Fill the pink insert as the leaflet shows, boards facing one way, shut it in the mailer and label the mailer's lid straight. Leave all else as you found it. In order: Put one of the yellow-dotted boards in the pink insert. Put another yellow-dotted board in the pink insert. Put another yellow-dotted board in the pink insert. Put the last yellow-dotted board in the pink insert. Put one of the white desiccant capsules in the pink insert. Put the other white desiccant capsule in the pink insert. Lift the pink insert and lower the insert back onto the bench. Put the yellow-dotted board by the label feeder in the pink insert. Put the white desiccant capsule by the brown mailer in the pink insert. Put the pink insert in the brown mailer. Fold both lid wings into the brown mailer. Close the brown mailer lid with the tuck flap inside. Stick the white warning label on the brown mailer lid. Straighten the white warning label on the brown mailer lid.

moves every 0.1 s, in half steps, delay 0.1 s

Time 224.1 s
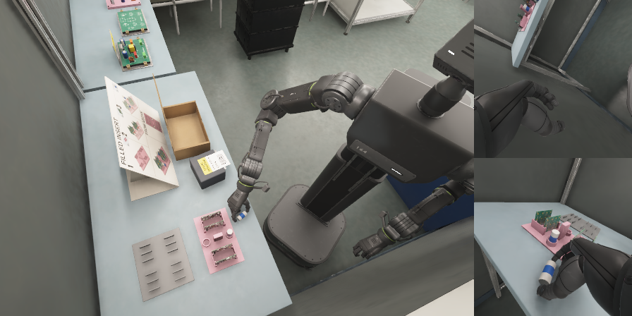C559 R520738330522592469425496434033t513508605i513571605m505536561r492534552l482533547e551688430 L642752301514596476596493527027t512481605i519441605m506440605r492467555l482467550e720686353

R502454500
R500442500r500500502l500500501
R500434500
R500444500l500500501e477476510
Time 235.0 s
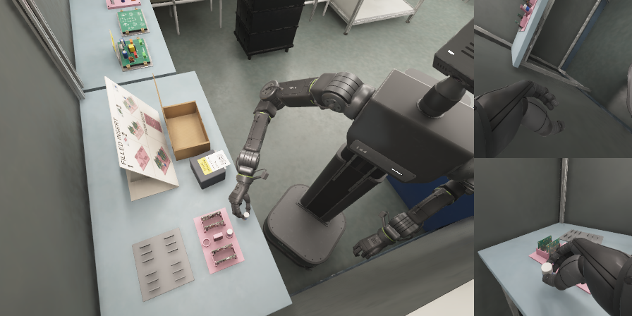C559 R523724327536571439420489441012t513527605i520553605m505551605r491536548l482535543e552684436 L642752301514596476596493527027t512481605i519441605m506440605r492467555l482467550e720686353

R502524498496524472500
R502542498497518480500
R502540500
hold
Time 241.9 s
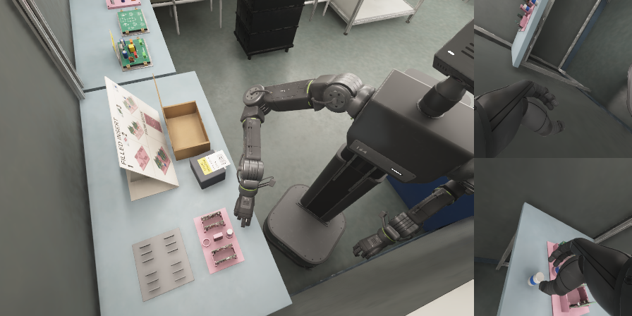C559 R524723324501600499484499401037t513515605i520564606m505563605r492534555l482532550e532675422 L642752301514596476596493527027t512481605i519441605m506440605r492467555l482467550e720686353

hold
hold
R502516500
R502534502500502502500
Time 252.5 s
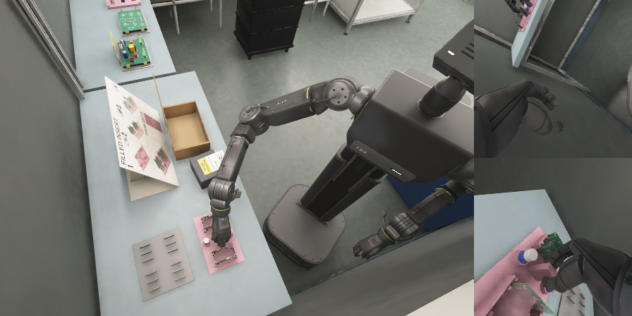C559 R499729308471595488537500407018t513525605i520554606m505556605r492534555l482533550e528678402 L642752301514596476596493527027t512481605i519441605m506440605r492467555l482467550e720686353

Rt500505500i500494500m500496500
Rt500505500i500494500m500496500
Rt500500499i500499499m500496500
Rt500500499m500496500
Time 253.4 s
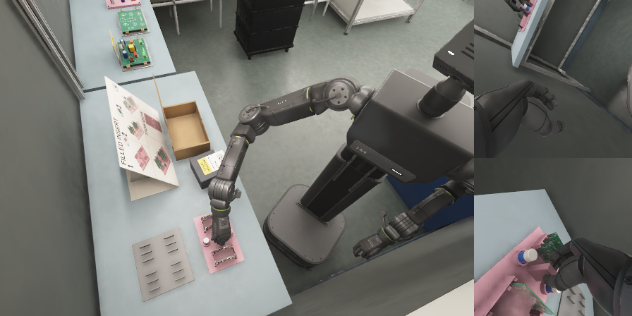C559 R499729308471595488537500407011t513527604i520550605m505551605r492534555l482533550e528678402 L642752301514596476596493527027t512481605i519441605m506440605r492467555l482467550e720686353

R502474500m500493497l501500498
R504450501r500500498l501501498
R507426505t501517494r500500498l500500498
R512414512r500500498l500500498
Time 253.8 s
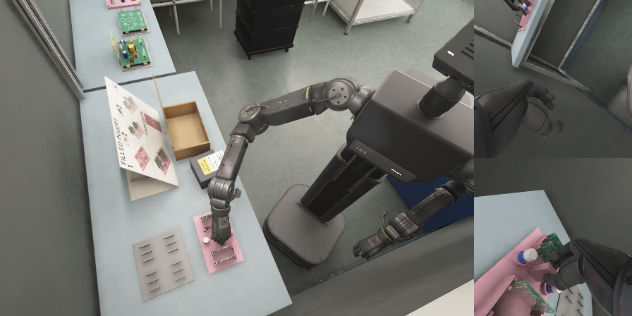C559 R499726308471595488537500407009t513528604i520550606m505550605r492534552l483533547e528678402 L642752301514596476596493527027t512481605i519441605m506440605r492467555l482467550e720686353

R522410527
R537410543r499500498l500500498
R552414561
R562418573
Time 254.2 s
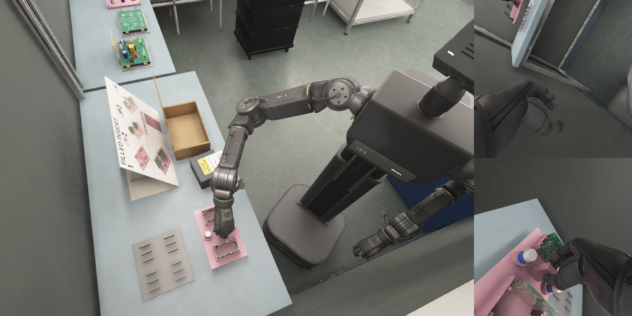C559 R503710312470595488536500407009t513528604i520550606m505550605r492534550l482533545e525670411 L642752301514596476596493527027t512481605i519441605m506440605r492467555l482467550e720686353

R567420581r500501498l500501499
R567426579
R551446557
R531470532
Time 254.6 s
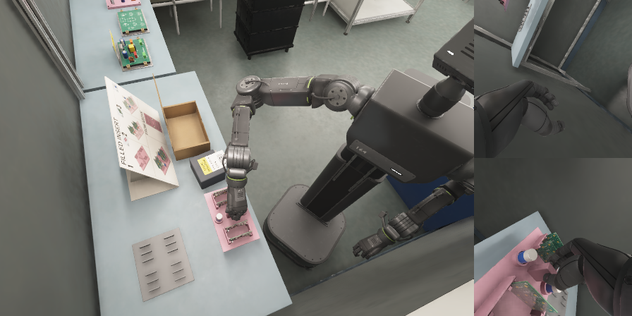C559 R513698325470595488536500407009t513528604i520550606m506550605r492535548l482534543e524659425 L642752301514596476596493527027t512481605i519441605m506440605r492467555l482467550e720686352

hold
hold
hold
hold
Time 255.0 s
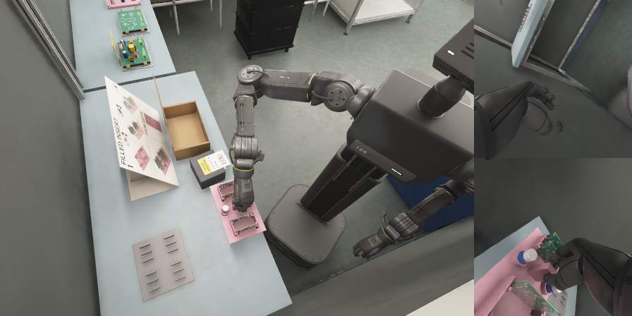C559 R515696327470595488537500407009t513528604i520550606m506550605r492535548l482534543e524657426 L642752301514596476596493527027t512481605i519441605m506440605r492467555l482467550e720686353

B500498499
B498493495
B496485489
B494476483
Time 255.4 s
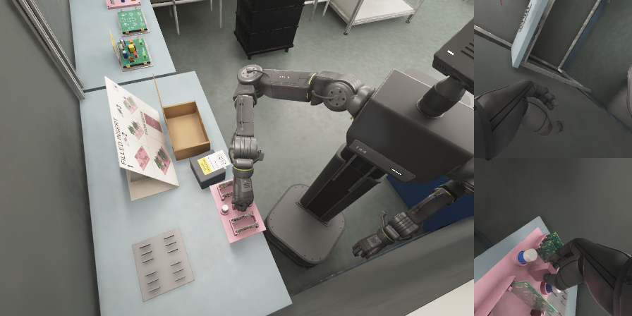C559 R514696329470595489536500407009t513528604i520550606m506550605r492535548l482534543e523657430 L641752302513596476596493526027t512481605i519441605m506440605r492467555l482467550e718686354

B492467478
B490460472
B488453467
B486448463
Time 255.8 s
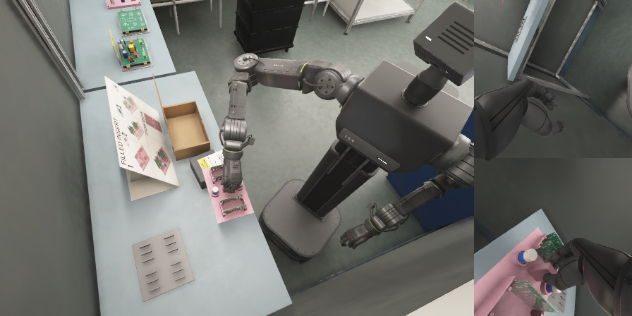C559 R504696346470595491530500405009t513528604i520550606m506550605r492535548l482534543e519657445 L629752312512596475598493520027t512481605i519441605m506440605r492467555l482467550e710686359

B484443460
B483439457
B482436455
B482434454
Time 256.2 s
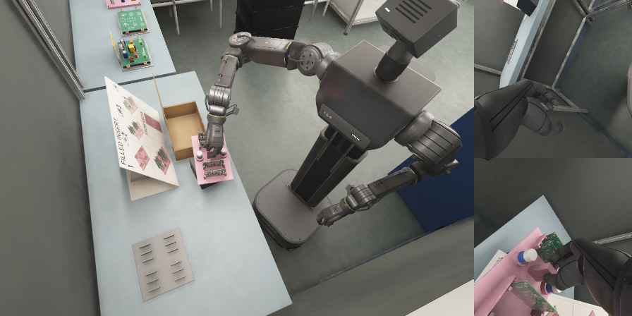C559 R488696382469595494519500402009t513528604i520550606m506550605r492535548l482534543e515657479 L608752334509596474599493509027t512481605i519441605m506440605r492467555l482467550e694686371

B481433453
B481433453
B482435454
B483438456
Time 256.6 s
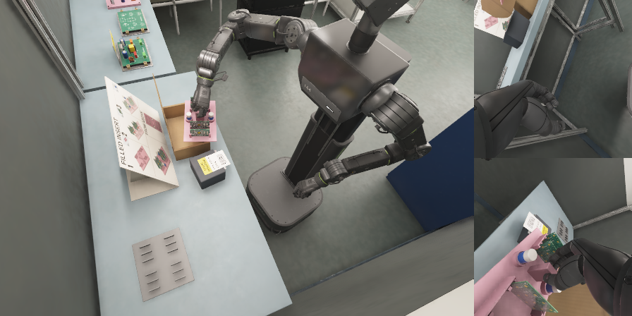C559 R474696427469595498506500400009t513528604i520550606m506550605r492535548l482534543e514657519 L587752363505596472600493496027t512481605i519441605m506440605r492467555l482467550e677686388

B484442459
B485446462
B487451466
B489457470
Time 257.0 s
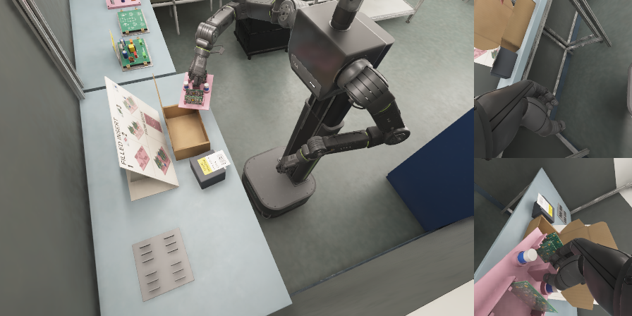C559 R468696468469595502494500400009t513528604i520550606m506550605r492535548l482534543e518657554 L571752391502596472598493484027t512481605i519441605m506440605r492467555l482467550e664686404

R504496497 B491465475
Ri499489496m499493497r500501499l500501499 B493472481
B495481487
B497489492
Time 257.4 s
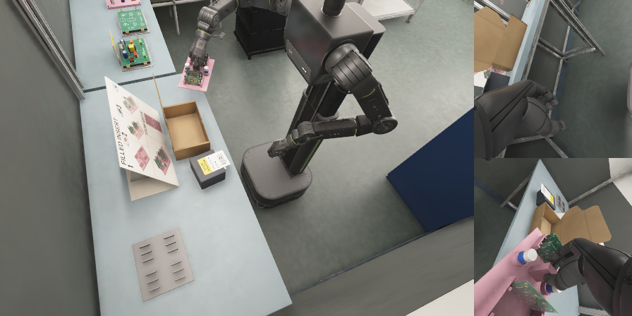C559 R466696494469595504486500401009t513528604i520550606m505550605r492535547l482534543e523657576 L564752409500596472597493476027t512481605i519441605m506440605r492467555l482467550e657686415

hold
hold
hold
hold
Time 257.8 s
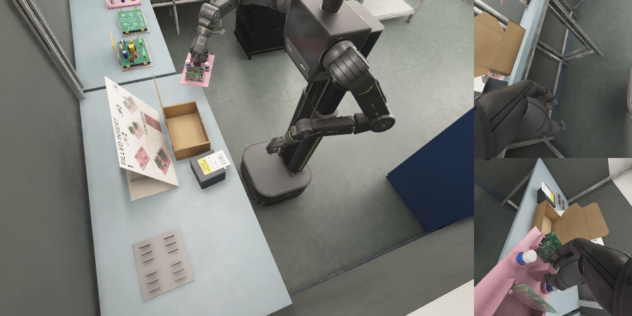C559 R466696499469595505485500401009t512528604i521549605m505550605r492536547l482535542e524657580 L563752412499596472597493475027t512481605i519441605m506440605r492467555l482467550e656686417

Rt503516494i497491496
hold
hold
hold
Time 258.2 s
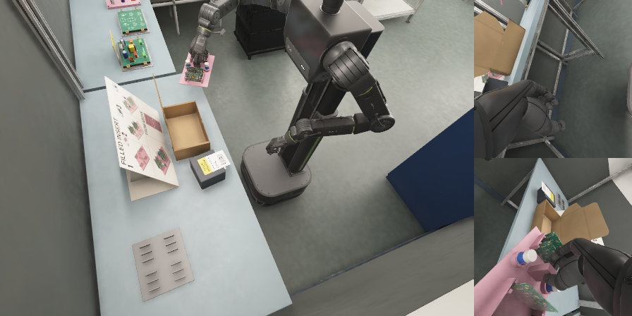C559 R466696499469595505485500401009t513528604i520549605m505550605r492536547l482535542e524657580 L563752412499596472597493475027t512481605i519441605m506440605r492467555l482467550e655686417

R501498457494492503500
R499500415486482504500i498489496
R498502381483474505500
R496504369483472505500
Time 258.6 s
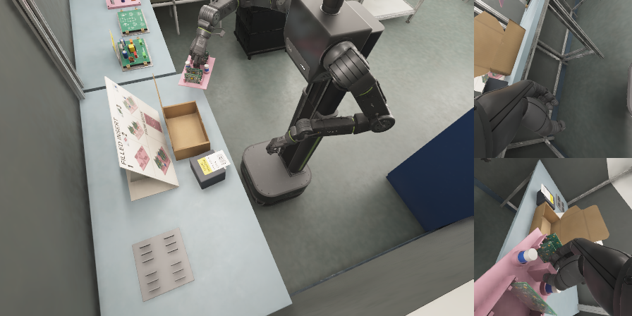C559 R466696494468595501488497401009t513528604i520550605m505550605r492536547l482535542e522661577 L563752412499596472597493475027t512481605i519441605m506440605r492467555l482467550e656686417

R497504367485472506500
R501504364487472506500
R503504366493472505500
R505504364497474505500
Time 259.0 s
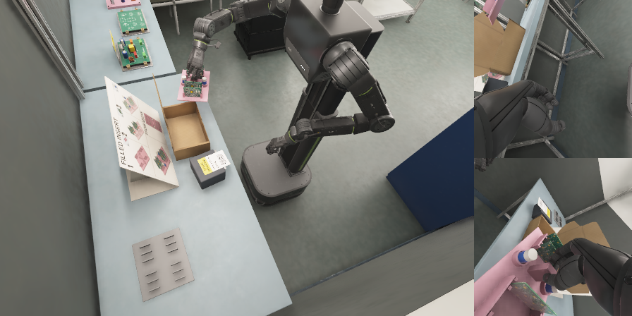C559 R465697472467593488504488401009t513528604i520550605m505550605r492536547l482535542e514673562 L562752412499596472597493475027t512481605i519441605m506440605r492467555l482467550e656686418

R505504364504474501500
R507506363508474501500
R507506365512474502500
R508508367514476502500
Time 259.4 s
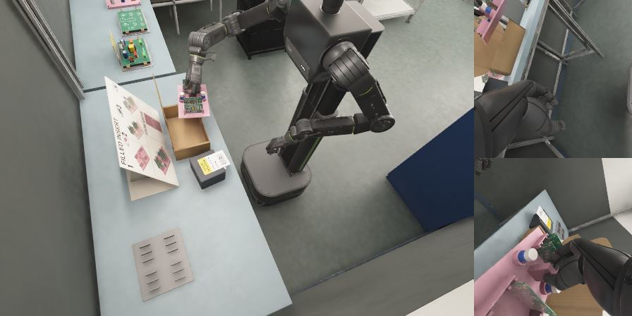C559 R465699450468593484519489402009t513528604i520550605m505550605r492536547l482535542e506678542 L562752412499596472597493475027t512481605i519441605m506440605r492467555l482467550e656686418

R496514385514480502500
R484518409510486502500
R481516446506492501500t501516495
R488508476
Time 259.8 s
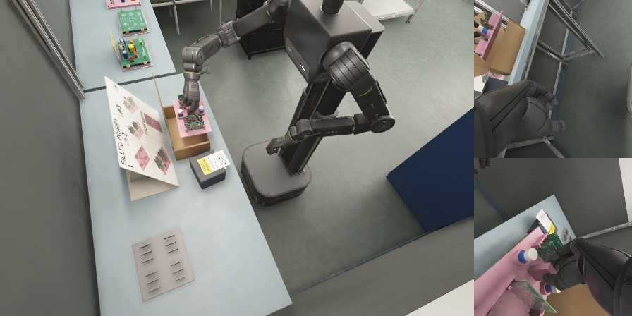C559 R464702430470594487531497405009t513528604i520550605m505550605r492536547l482535542e500676522 L563752412499596472597493475027t512481605i519441605m506440605r492467555l482467550e656686418

hold
hold
hold
hold
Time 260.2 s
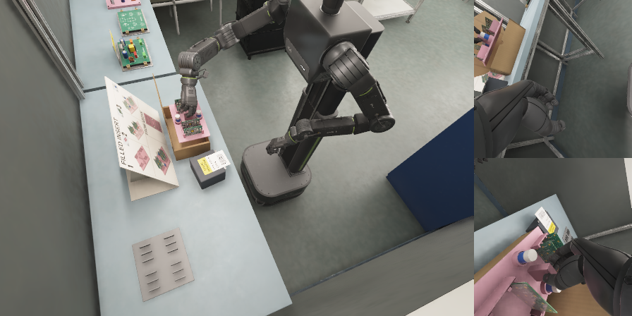C559 R462703427470595488532498405009t513528605i520549605m505550605r492536547l482535542e500675518 L563752412499596472597493475027t512481605i519441605m506440605r492467555l482467550e656686418

hold
hold
R500498502
hold
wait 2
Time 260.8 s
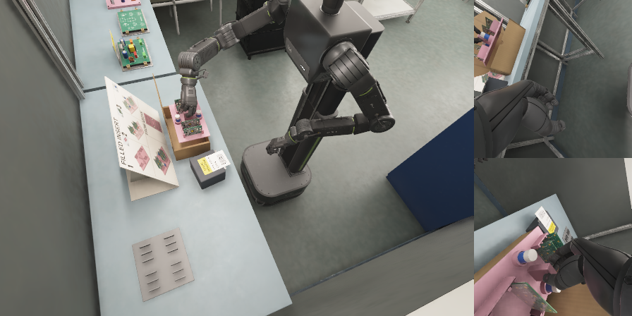C559 R462703427470595488532498405009t513528605i520549605m505550605r492536547l482535542e500675518 L563752412499596472597493475027t512481605i519441605m506440605r492467555l482467550e656686418

R488504498
R475516494
R472540492
R481562493
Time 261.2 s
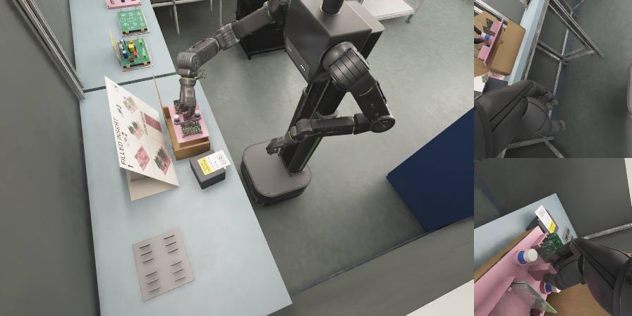C559 R460704427470595488532498405009t513528605i520549605m505550605r492536547l482535542e500675516 L563752412499596472597493475027t512481605i519441605m506440605r492467555l482467550e656686418

R491578497
R498584500
R502580502498500502500
R505570503
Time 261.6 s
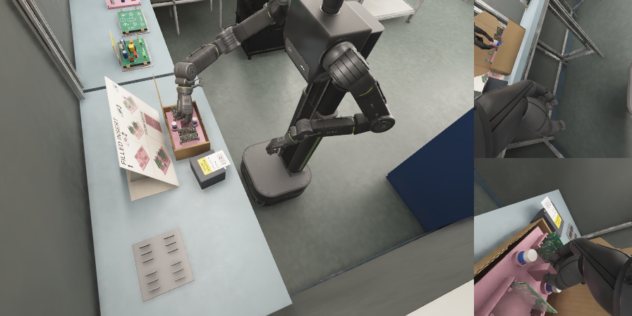C559 R457716426470595488532498405009t513528605i520549605m505550605r492536547l482535542e502678513 L563752412499596472597493475027t512481605i519441605m506440605r492467555l482467550e656686418

R504554501
R504540501
R502524502
Rm500494498
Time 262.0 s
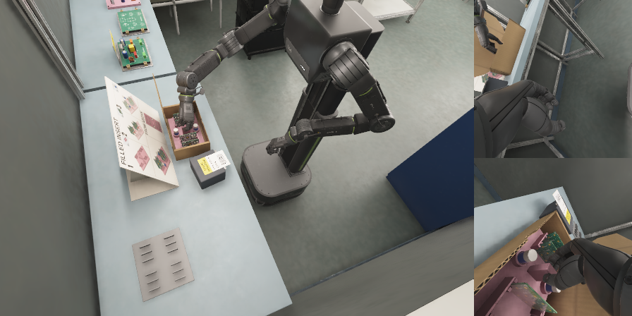C559 R458726426470594487532497405009t513528605i520549605m505550605r492536547l482535542e504681512 L563752412499596472597493475027t512481605i519441605m506440605r492467555l482467550e656686418

hold
hold
hold
Lt500503501i500496502m500499501r500500501
Lt500512501i500486502m499491501r500501512l501501503
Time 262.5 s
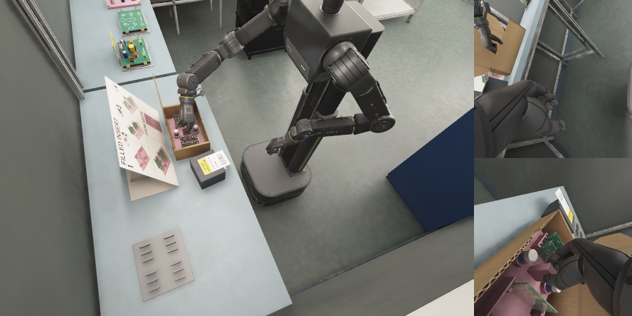C559 R458728426469594487532498405009t512528605i520549605m505550605r492536547l482535542e505681512 L563752412499596472597493475027t512481605i519441605m506440605r492467555l482467550e656686417

Lt500522500i499479501m499480501r499491533l501500521
Lt501526498i498475498m498478501r497463545l498480539
Lt501520497m498478499r498448536l493451534
Lr499456516l493449517
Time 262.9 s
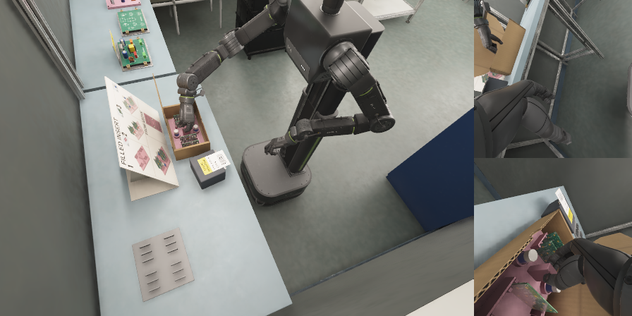C559 R458728426469594487532498405009t512528605i520549605m505550605r492536547l482535542e505681512 L563752412499596472597493475073t512504605i518416606m504420607r490449596l482461581e656686417

Lt500504499r500474501l495463498
Lr500488498l500487495
Ll501493496
Rt501511497i499493498m500496498 Lt500495501i500504501m500504500r500502499l501500500
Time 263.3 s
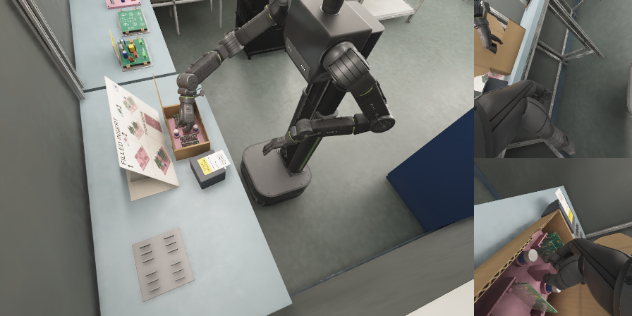C559 R458728426469594487532498405009t512528605i520549605m505550605r492536547l482535542e505681512 L563752412499596472597493475080t513511603i518411604m503410605r489412603l476415587e656686417

Rt500503500i500498500m500499500 Lt500496501m500501500
Rt500499500i500501500m500501500 Li500503501r500501500l499500500
Rt500499500i500501500m500502500 Lt500499500m500503500r500501500l500501501
Rt500498500i500502500m500502500
Rt500498500i500503500m500503500
Rt500494500i500507500m500506500r500500501l500500501
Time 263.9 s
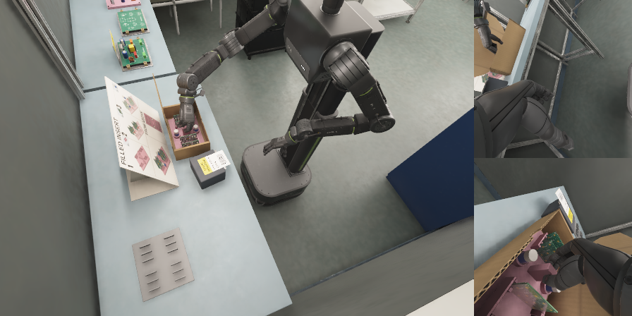C559 R458728426469594487532498405013t512526605i520551606m505552605r492536547l482535542e505681512 L563752412499596472597493475079t513506604i518415606m503414605r489414602l476415587e656686417

Rt501494500i500507500m500506500r500498505l501498504
Rr500499504l500499503
Rr500499503l501498505
Rm500501500r500500502
